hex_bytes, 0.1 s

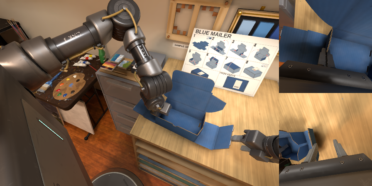R 368 531 187, -16 90 41, 79 37 -50, 51. L 94 572 370, 29 91 30, 84 -9 -53, 2. Base. Camera 584, -2 76 65, 100 3 0

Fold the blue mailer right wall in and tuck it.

7E4766862874803822882800800800800800800FFC800800800
